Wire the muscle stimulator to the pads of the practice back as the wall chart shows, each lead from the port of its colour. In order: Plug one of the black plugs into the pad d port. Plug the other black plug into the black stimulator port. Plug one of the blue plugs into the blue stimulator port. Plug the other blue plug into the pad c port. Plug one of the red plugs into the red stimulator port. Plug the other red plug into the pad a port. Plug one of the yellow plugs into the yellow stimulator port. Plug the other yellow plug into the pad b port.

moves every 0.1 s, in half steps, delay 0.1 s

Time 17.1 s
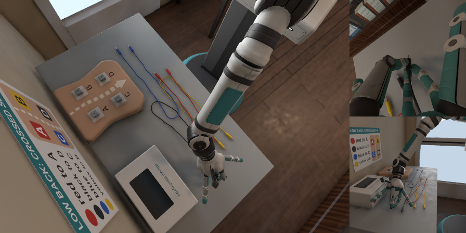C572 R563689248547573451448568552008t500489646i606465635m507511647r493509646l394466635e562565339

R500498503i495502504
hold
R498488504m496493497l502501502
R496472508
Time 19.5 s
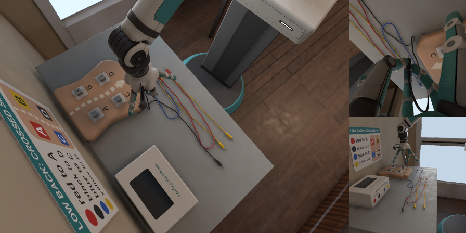C572 R488653324512599507432503573008t500489646i599468641m507511647r493509646l401468641e546530372

R414510589521500515500i495502503
R414514589523500515500
R412520583522498514500
R412530576519498513500i497501501r502498499l501500500
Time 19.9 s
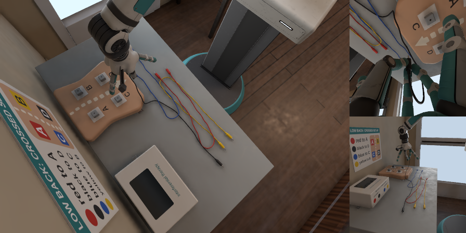C572 R469655343502598522433485573008t500489646i594470643m507511647r493510646l401468640e539535375

R409542556515500511500
R408552523509500509500i497501501l501501501
R418554495i497501501l504502502
R439544480502498503500
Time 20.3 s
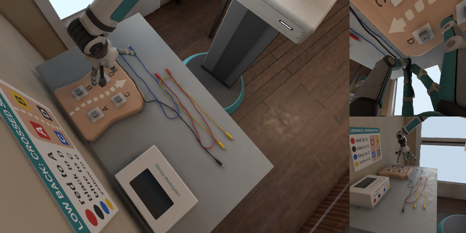C572 R449665352496595530434475571008t500489646i591471644m507511647r493510646l401468641e529550376

R461532477t500506497m496494496r503495497l501500501
R478520479l503501501
R486512488
Rl497499498
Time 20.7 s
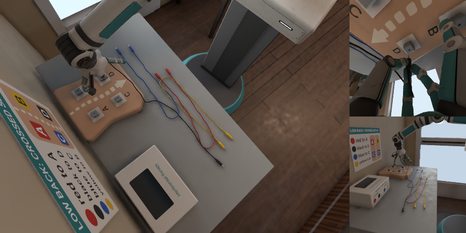C572 R441671347495595531433474570008t500488646i589471645m507511647r493509646l405469643e524567374

hold
hold
hold
hold
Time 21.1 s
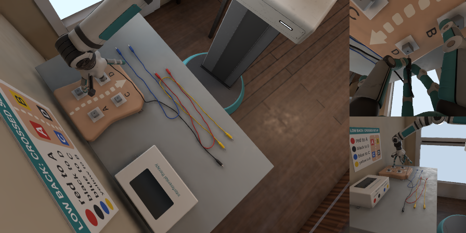C572 R440672347495595531433474570008t500488646i589471645m507511647r493509646l401468641e524569374

hold
R504498499
hold
hold
hold
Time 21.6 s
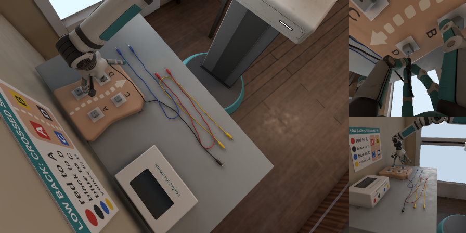C572 R440672346495595531433474570008t500488646i589471645m507511647r493509646l400468640e524569373

R500502503494502495500
R499508506490502490500
R499510506491502491500
R501508502494500495500
